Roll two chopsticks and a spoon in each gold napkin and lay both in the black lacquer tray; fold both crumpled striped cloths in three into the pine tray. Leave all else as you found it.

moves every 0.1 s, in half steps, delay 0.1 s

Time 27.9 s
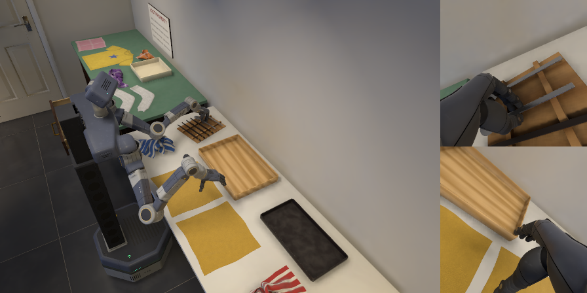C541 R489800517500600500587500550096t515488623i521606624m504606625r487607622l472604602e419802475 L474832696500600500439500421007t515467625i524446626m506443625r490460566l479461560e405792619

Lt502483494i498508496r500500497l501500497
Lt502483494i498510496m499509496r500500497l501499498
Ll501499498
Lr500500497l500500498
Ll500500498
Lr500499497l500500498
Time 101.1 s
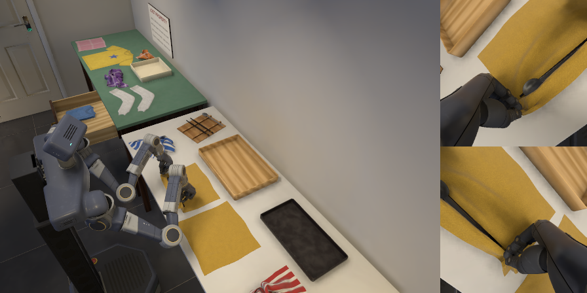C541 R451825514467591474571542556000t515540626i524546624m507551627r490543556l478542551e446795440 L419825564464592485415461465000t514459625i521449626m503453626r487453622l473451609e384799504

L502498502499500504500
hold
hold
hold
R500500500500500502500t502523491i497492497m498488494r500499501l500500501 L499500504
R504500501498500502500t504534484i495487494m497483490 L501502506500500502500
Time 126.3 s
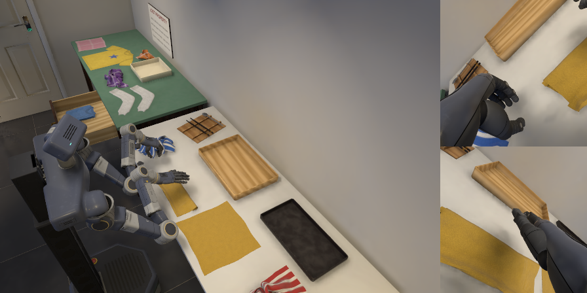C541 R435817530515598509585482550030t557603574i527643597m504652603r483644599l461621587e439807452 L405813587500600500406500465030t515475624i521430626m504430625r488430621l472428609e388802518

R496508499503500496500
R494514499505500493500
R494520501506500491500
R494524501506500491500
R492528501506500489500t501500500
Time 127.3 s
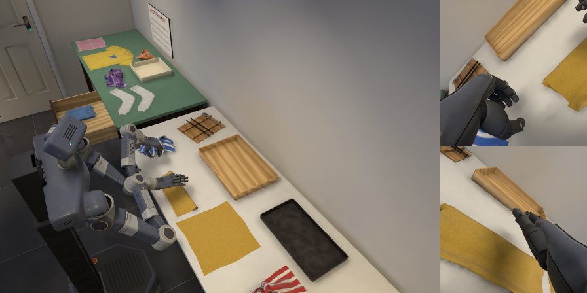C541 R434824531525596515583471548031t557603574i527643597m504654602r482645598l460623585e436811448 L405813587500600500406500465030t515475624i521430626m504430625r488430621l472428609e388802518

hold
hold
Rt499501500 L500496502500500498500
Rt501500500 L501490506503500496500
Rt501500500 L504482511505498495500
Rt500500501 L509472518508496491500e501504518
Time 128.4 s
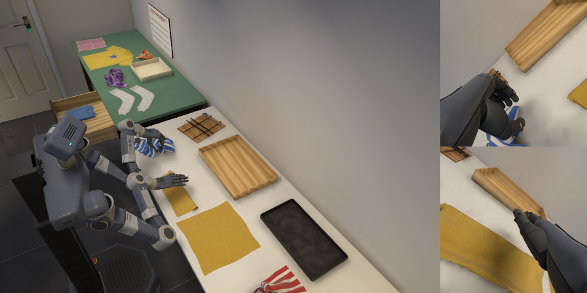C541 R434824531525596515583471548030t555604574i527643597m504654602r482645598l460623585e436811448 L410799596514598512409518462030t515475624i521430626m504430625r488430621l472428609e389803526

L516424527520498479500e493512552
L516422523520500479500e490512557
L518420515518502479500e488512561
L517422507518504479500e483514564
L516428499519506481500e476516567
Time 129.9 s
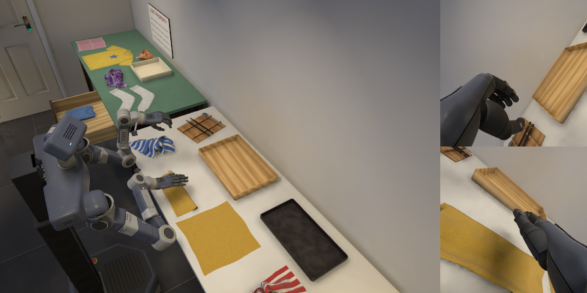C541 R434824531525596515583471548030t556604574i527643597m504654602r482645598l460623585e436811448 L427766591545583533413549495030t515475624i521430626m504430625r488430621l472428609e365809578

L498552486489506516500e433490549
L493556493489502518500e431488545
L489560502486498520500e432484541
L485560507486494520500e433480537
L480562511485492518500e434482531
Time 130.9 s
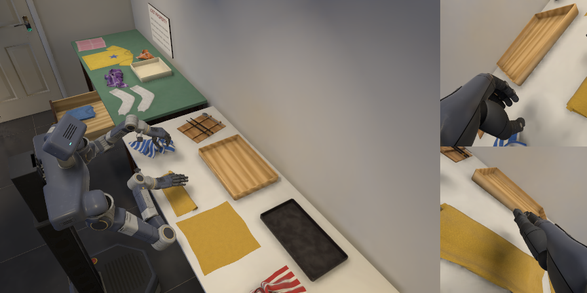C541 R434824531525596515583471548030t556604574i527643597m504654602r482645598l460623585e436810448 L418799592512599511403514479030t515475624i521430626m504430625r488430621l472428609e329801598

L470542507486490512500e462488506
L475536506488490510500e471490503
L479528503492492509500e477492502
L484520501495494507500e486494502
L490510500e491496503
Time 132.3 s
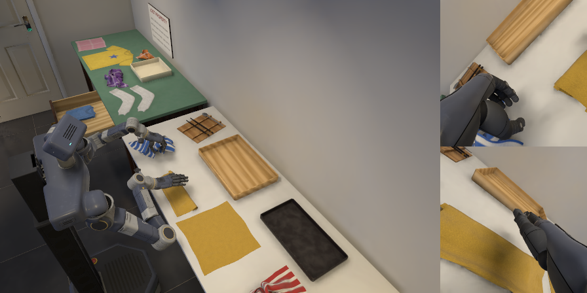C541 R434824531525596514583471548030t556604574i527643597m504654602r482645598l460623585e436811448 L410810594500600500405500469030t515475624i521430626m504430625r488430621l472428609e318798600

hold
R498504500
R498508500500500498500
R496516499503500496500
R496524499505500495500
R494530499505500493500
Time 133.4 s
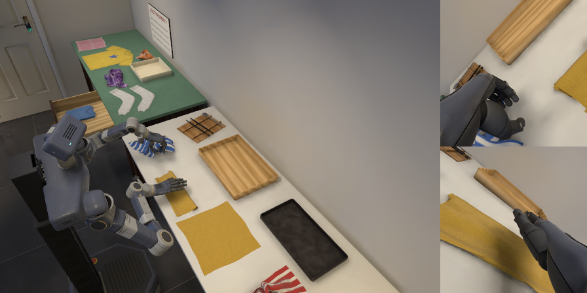C541 R432835532534592520579461546030t556604574i527643597m504654602r482645598l460623585e433814443 L410810594500600500405500469030t515475624i521430626m504430625r488430621l472428609e318798600

R496530499503502492500
R496526499503500494500
R496520499503500496500
R496512499503500496500
hold
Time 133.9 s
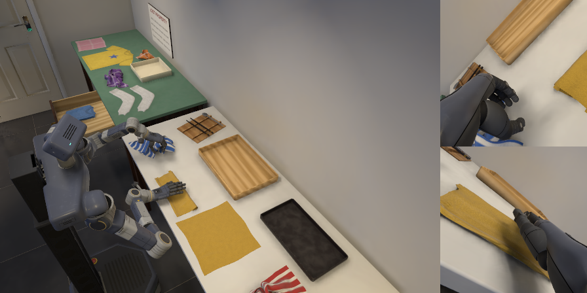C541 R431843533540589523577454545030t556604574i527643597m504654602r482645598l460623585e431816442 L410810594500600500405500469030t515475624i521430626m504430625r488430621l472428609e318798600

R500500498
hold
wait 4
R501498496
hold
hold
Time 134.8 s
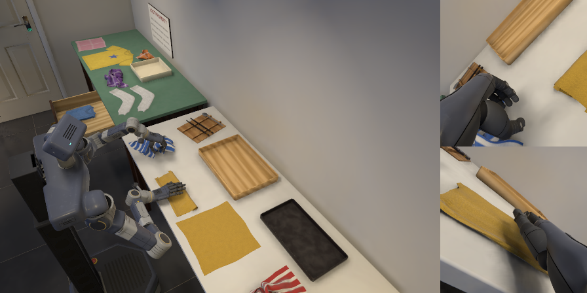C541 R432843533540588523576453544030t556604574i527643597m504654602r482645598l460623585e431816441 L410810594500600500405500469030t515475624i521430626m504430625r488430621l472428609e318798600

R498500498
hold
R498502498
R498506498
R498510498
R498514500
R498514500
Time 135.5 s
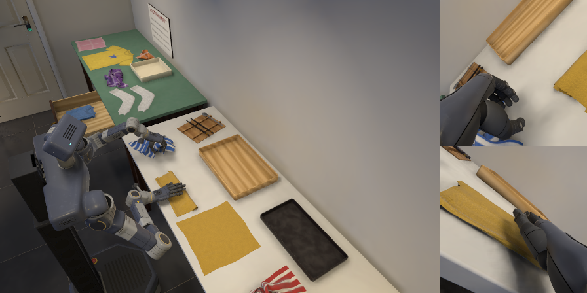C541 R432845533540588523576453544030t556604574i527643597m504654602r482645598l460623585e431817441 L410810594500600500405500469030t515475624i521430626m504430625r488430621l472428609e318798600

R500512498
R500508498
hold
hold
hold
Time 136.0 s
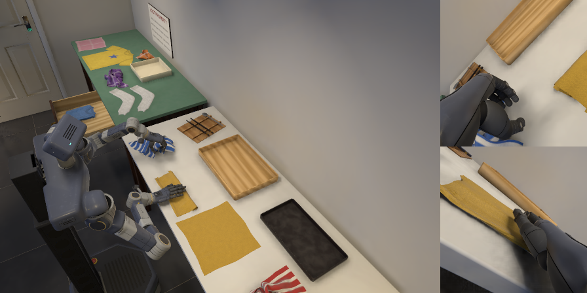C541 R432848533541588523576453544030t556604574i527643597m504654602r482645598l460623585e430817441 L410810594500600500405500469030t515475624i521430626m504430625r488430621l472428609e318798600

R498502498
R498504498
hold
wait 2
R500502498
R500504498
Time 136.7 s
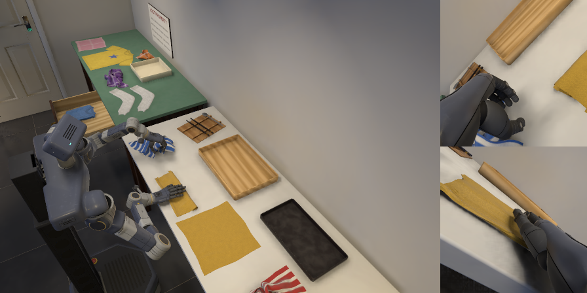C541 R431848533540588523576453544030t556604574i527643597m504654602r482645598l460623585e430817441 L410810594500600500405500469030t515475624i521430626m504430625r488430621l472428609e318798600

hold
hold
R498500498
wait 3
R500502498
R500504498
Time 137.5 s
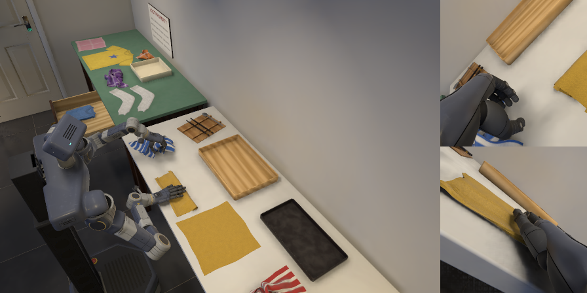C541 R431849533540588523576453544030t556604574i527643597m504654602r482645598l460623585e430817440 L410810594500600500405500469030t515475624i521430626m504430625r488430621l472428609e318798600

hold
hold
hold
R498502500
R498504500
hold
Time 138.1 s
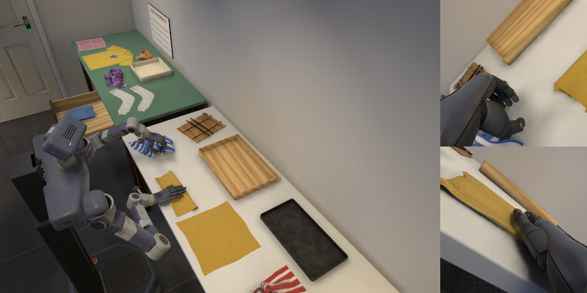C541 R431850533541588523576453544030t556604574i527643597m504654602r482645597l460623585e430818440 L410810594500600500405500469030t515475624i521430626m504430625r488430621l472428609e318798600

R500500498
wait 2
R498500498
hold
R500500498r500499500
R504500501
R508500503e508492503
R510498504
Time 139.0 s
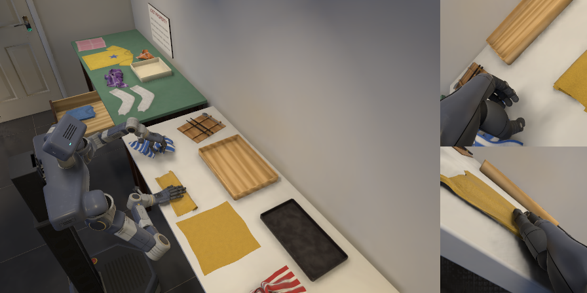C541 R432851533541588523576453544030t556604574i527643597m504654602r482644597l460623585e430818440 L410810594500600500405500469030t515475624i521430626m504430625r488430621l472428609e318798600

R511498504
R513500506
R513500508r500501500
R513498506
R513498506
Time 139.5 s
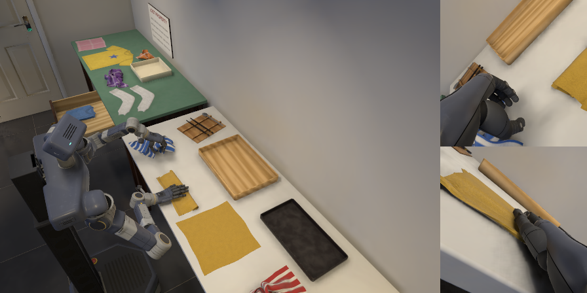C541 R435851535540588523577453544030t556604574i527643597m504654602r482645597l460623585e431816441 L410810594500600500405500469030t515475624i521430626m504430625r488430621l472428609e318798599

R511500504
R506500503
R504498501
hold
hold
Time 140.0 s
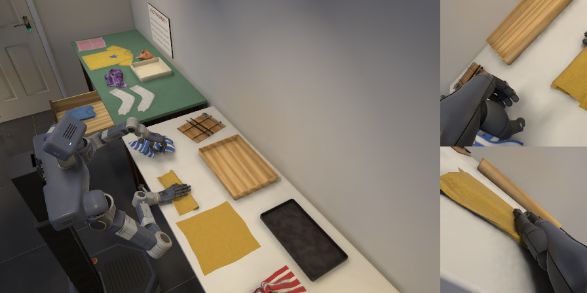C541 R438851537540588523576453544030t556604574i527643597m504654602r482645597l460623585e431816442 L410810594500600500405500469030t515475624i521430626m504430625r488430621l472428609e318798599

hold
hold
R495500495
R491500494
R489498492
R487498492
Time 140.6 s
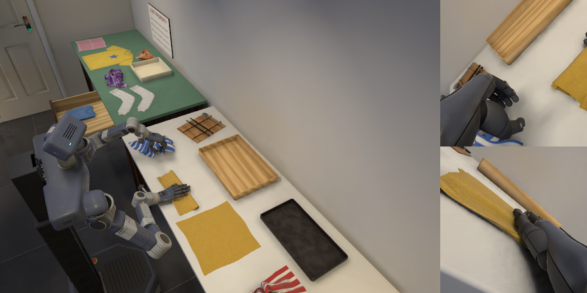C541 R437851536540588523577453544030t556604574i527643597m504654602r482645597l460623585e431816441 L410810594500600500405500469030t515475624i521430626m504430625r488430621l472428609e318798599

R486500489
R484500489
R484498489
R484500489
R484500489e502500502
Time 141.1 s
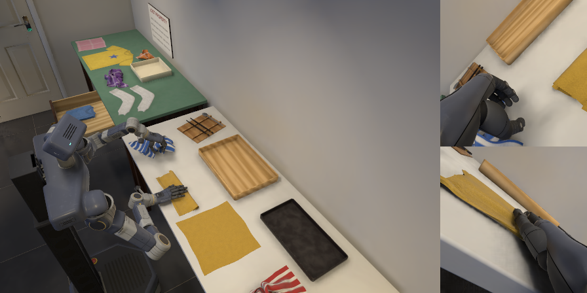C541 R433850534540588524576453544030t556604574i527643597m504654602r482645597l460623585e430817440 L410810594500600500405500469030t515475624i521430626m504430625r488430621l472428609e318798599

R487500492
R489498492
R491498494
R493500495
hold
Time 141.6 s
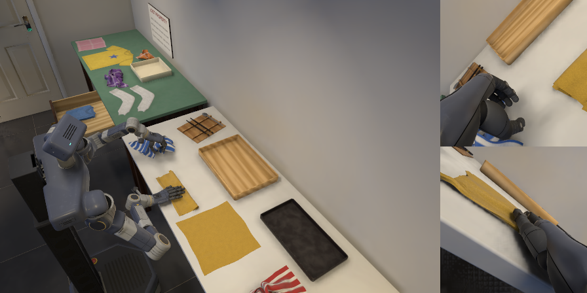C541 R430850532541588523576453544030t556604574i527643597m504654602r482645597l460623585e430817441 L410810594500600500405500469030t515475624i521430626m504430625r488430621l472428609e318798600

hold
hold
R500494498
R500488498r500499500
R500480498
R498474498
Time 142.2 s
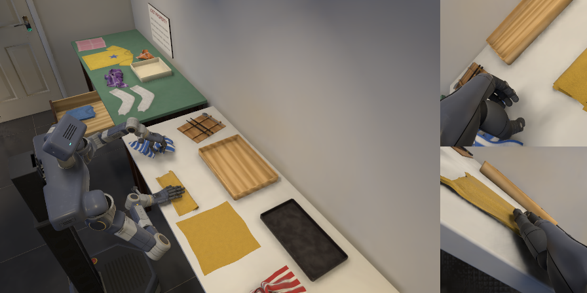C541 R430849532540588523577453544030t556604574i527643597m504654602r482644598l460623585e430817440 L410810594500600500405500469030t515475624i521430626m504430625r488430621l472428609e318798600

R498470498
R500470498
R503472496
R505472493498500502500
R514470488497498506500
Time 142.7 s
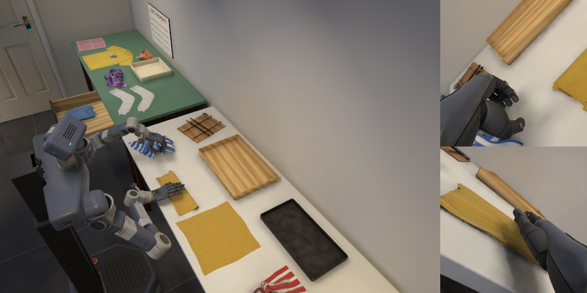C541 R430842531540589523577454544030t556604574i527643597m504654602r482644597l460623585e431817441 L410810594500600500405500469030t515475624i521430626m504430625r488430621l472428609e318798600

R521468483496498510500e518480481
R528468478494498511500
R533466475492498513500
R535466472491496515500
R538466470491496515500
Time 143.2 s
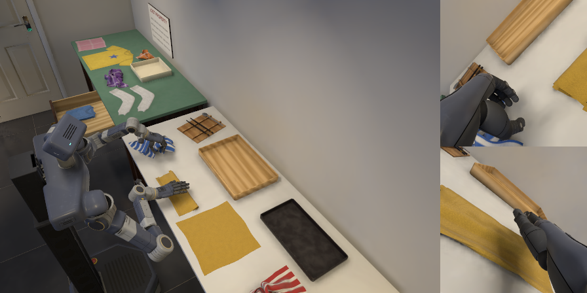C541 R437833526531593518580464549030t556604574i527643597m504654602r482645597l460623585e434812436 L410810594500600500405500469030t515475624i521430626m504430625r488430621l472428609e318798599

R540466468491496515500e518470467
R542466469489496514500
R542468469489496514500
R540472470489498514500
R535474472491498515500
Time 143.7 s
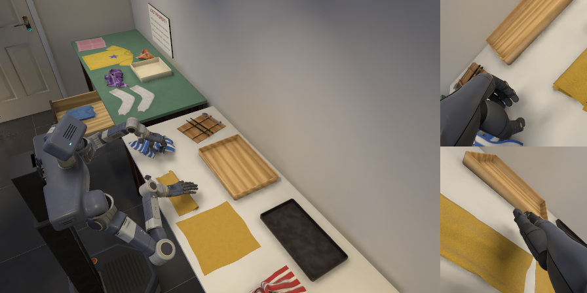C541 R448825518516598510582481554030t556604574i527643597m504654602r482645597l460623585e438805426 L410810594500600500405500469030t515475624i521430626m504430625r488430621l472428609e318798600

R533476473492496513500
R528480476494498511500e509476483
R523484482494498509500e510476488
R516488487495498505500
R510492491497500504500
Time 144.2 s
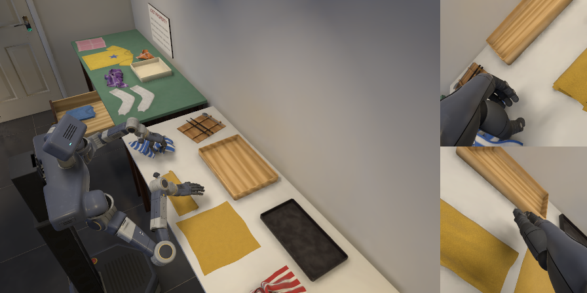C541 R455820512505600504582493557030t556604574i527643597m504654602r482645597l460623585e441799421 L410810594500600500405500469030t515475624i521430626m504430625r488430621l472428609e318798600

hold
R500498498500500500500
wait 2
Rt503498501i500498502m500499501
Rt519481512i498490511m500493507r500498503
Rt521453530i496478520m500482515r502491510l502497504
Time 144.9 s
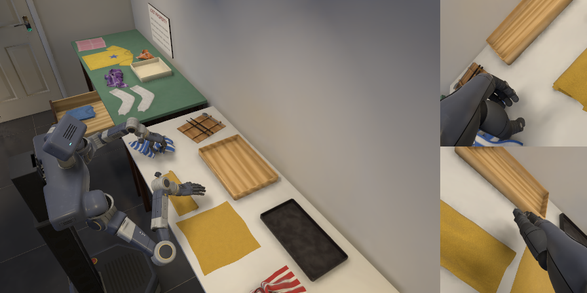C541 R456819511504600503582495557030t556603574i527643597m504653602r482645597l460623585e441798421 L410810594500600500405500469030t515475624i521430626m504430625r488430621l472428609e318798600

Rt499425544i495469522m499468519r503481516l505493508
Rt456411539i497477514m499467515r504473519l509487513
Rt442430520i498484508m500476508r503473514l510486513
Rt460460504m500485503r502481508l506490508
Rt483481497l503494504
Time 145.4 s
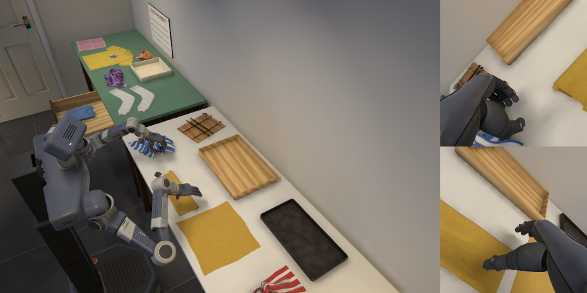C541 R456819511504600503582495557092t537506626i522610622m504614624r486616619l469610598e441798421 L410810594500600500405500469030t515475624i521430626m504430625r488430621l472428609e318798600

Rt493492498i500498501
Rt493509500i500491501m500490500r500491500l502493504 L498500498t500501500m500499500r500499500
R498500498i500488501m500487500r500488500l501491505 L499500494
R497500495t498513500i500487500m500488500r500488500 L500502488500498500500
R495502493t500511500i500487500m500488500r500488500l500492504 L501504484
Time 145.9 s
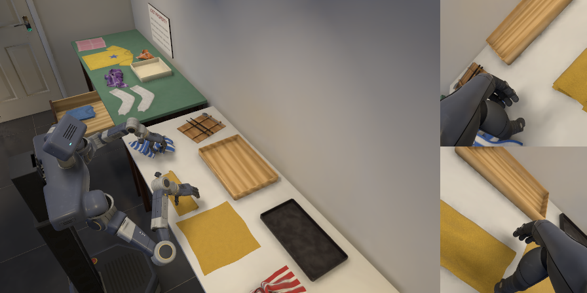C541 R456819511504600503582495557086t515497625i521598625m504599625r487599622l472600605e441798421 L410810593500600500405500469031t515476624i521430626m504430625r488429621l472428609e318798599

R493504493t500512500i500487500m500488500r500488500l500490503 L500508478500496500500
R493504493498500502500t500514500i500487500m500488500r500488500l500489502 L501510472500496500500
R493504491t500512500i500487500m500488500r500488500l500487501 L501510468500496500500
R491504490t500510500i500489500m500488500r500488500l500488500 L502512466500494500500
R490506490500502502500t500507500i500496500m500493500r500495500l500490500 L502514462500494500500
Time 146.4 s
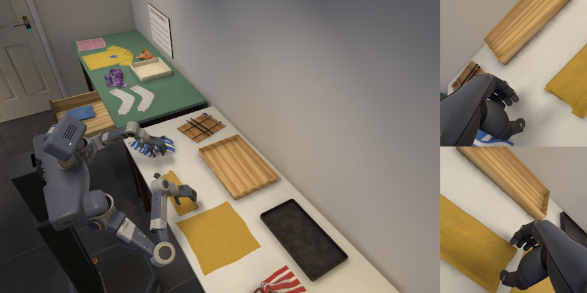C541 R455820509503600502582496557048t515516624i521577625m504580625r487580622l472583609e440798420 L410813587500600500406500466031t515476624i521430626m504430625r488429621l472428609e320800599

R490508490t500502500i500497500m500495500r500495500l500496500 L503516460500494500500
R490508488t500502500m500497500r500497500l500498500 L503516460500494500500e517506497
R490508488500500502500t500506499i500496500 L503518458500494500500e517506497
R490508488t500502500i500499500 L503518458500492500500
R490510490498500502500t501509498i500495499m500497499 L503520458500492500500
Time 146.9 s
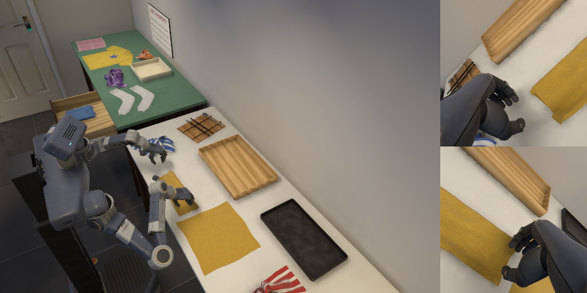C541 R453822507502600502582497557033t515523624i521570625m504571625r487571622l472573609e438800417 L412818577500600500408500460031t515476624i521430626m504430625r488429621l472428609e324802597

R490510490t500498500i500501500m500499500 L503520460500494500500
R491510490m500501500 L502520462500494500500
R491510490500502502500 L502518464500494500500
R491510490m500501500 L502518466500496500500
R493510493 L501518472500496500500
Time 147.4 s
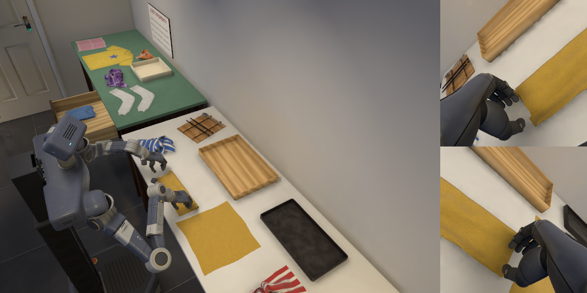C541 R450825504501600501583499556032t515524624i521570625m504570625r487571622l472573609e436802415 L413823566500600500411500454031t515476624i521430626m504430625r488429621l472428609e331806594

R493510493 L500518476500496500500
R495510495 L499518482
R496510497498500500500 L500516488e500504498
R496512497 L499516494
R498512498 L498514498500498500500
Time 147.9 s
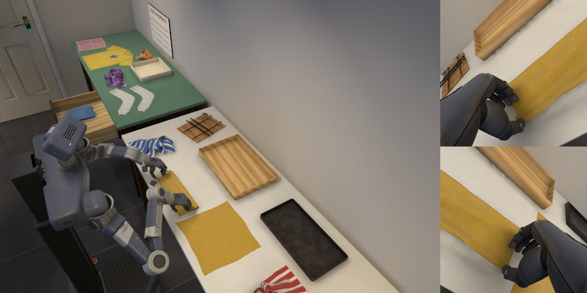C541 R449828503500600500583500556032t515523624i521570625m504571625r487571622l472573609e434804414 L413828560500600500412500452031t515476624i521430626m504430625r488429621l472428609e333809592

R498514498 L498516500
R498516500 L498516500
R498516500e495502495 L498516500
R498514500e497500493 L498514500
R498512500 L498512500
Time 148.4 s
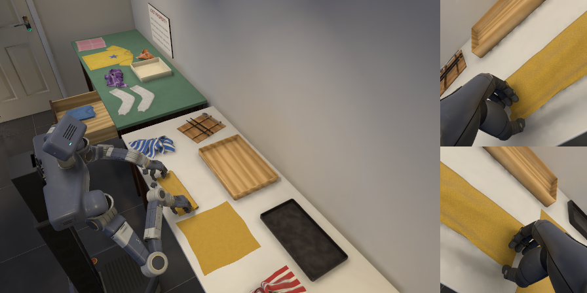C541 R449833503500600500583500556032t515523624i521570625m504571625r487571622l472573609e432805413 L413833560500600500413500451031t515476624i521430626m504430625r488429621l472428609e331811591

R498508500 L498508498
R500504500 L498504500
hold
R498500500 Li500499500
Rt500503500i500499500r500494500l500494500
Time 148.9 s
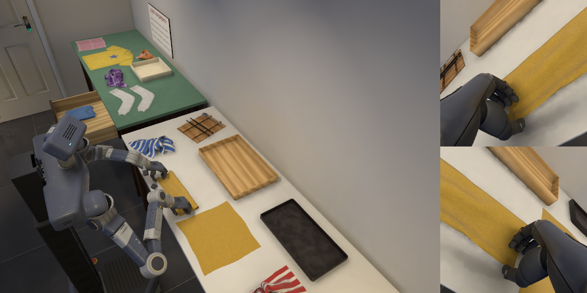C541 R449835503500600500583500556032t515523624i521570625m504571625r487571622l472573609e431806412 L413835560500600500413500451031t515476624i521430626m504430625r488429621l472428609e330811590

Rt501509499i500496500m500498500
Rt501514497i500493498m500497499
Rt501510498i500494499m500496500r500498500l501498500
R498500500t500503500i500497500r500498500l501497500
Rt499497501i500500501r500497500
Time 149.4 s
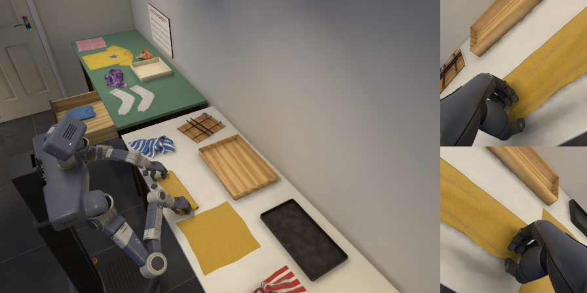C541 R449835503500600500583500556015t516536622i521563624m504567625r487565622l472567609e431806412 L413835560500600500413500451031t515476624i521430625m504430625r488429621l472428609e330811590

Rm500499500r500497500l500497500
R498500500t499497501m500499500r500497500l500497500
Rt500497501
Rt500499500m500499500 Lt500496500i500504500m500504500r500503500l500504500
Rt500505499i500497500m500498500r500499500 Li500505500r500504500l500505500
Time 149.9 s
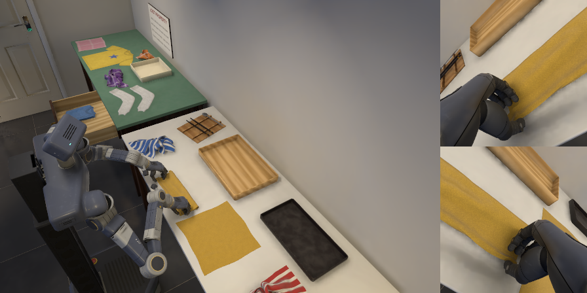C541 R449835503500600500583500556019t515531624i521564625m504565625r487561622l473563609e431806412 L413835560500600500413500451031t515476624i521430625m504430625r488429621l472428609e330811590

Rt501507498i500496499 Lt500496500i500505500m500504500r500504500l500505500
Rm500498500l500499500 Lt500496500i500505500m500504500r500504500l500505500
Rt500504499i500498499m500498499r500498500 Lt500496500i500505500m500504500r500504500l500505500
Rm500498500l500499500 Lt500496500i500506500m500504500r500504500l500505500
Ri500499500r500499500 Lt500496500i500506500m500505500r500504500l500505500
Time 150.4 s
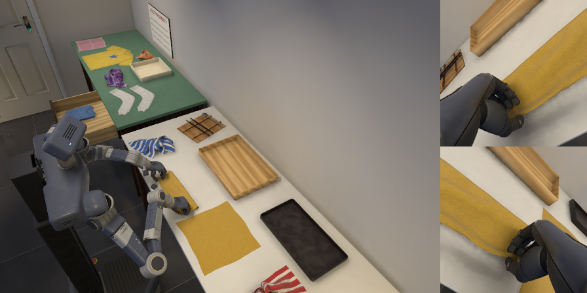C541 R449835503500600500583500556008t516538622i521560624m504563624r487559622l473562609e431806412 L413835560500600500413500451017t515469624i521438626m504437625r488436621l472436609e330811590

Rt500501500l500499500 Lt500496500i500506500r500504500l500505500
Ri500499500m500499500r500499500 Lt500496500i500506500m500505500r500504500l500505500
Rt500502500i500499500l500499500 Lt500496500i500506500m500505500r500504500l500505500
Ri500499500m500499500l500499500 Lt500496500i500507499m500505500r500504500l501505500
Ri500499500m500499500r500499500l500499500 Lt500495500i500507498m500505500r500504500l501505500
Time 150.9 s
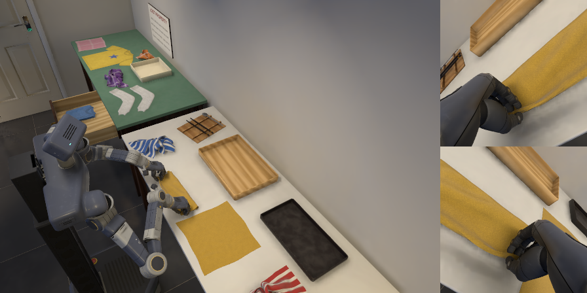C541 R449835503500600500583500556006t516539622i521558624m504561624r487558622l473560609e431806412 L413835560500600500413500451005t515465625i521446626m504444625r488442621l472444609e330811590

Rt500502500i500498500l500499500 Lt500494500i500507498m500505500r500504500l500505500
Rm500498500r500499500l500499500 Lt500492499i500502499m500505500r500504500l500505500
Rr500499500l500498500 Lt500497499m500505500r500504500
Rt500502500i500498500m500498500r500498500 Lt501494498i499503499m500501499r500507500
Lt501490497i499506499m501501499
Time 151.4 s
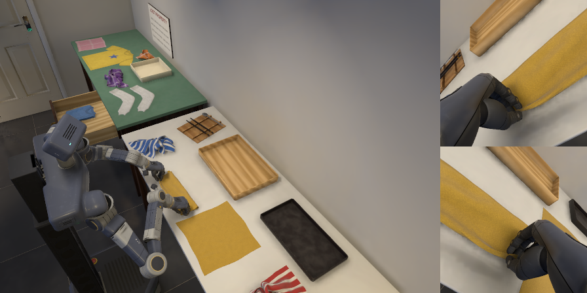C541 R449835503500600500583500556003t516541622i521557624m504559624r487556622l472558609e431806412 L413835560500600500413500451000t515462625i522448626m504450626r488448621l472451609e330811590

Ri500498500m500498500l500499500 Lt501485496i499508498m501502499
Rt500503499i500497499r500498500l500498500
Rm500498500
Rt500504499 Li499508497m500503498
Rt500503499 Li499509497
Ri500497500l500499500
Rt500503499r500499500
hold
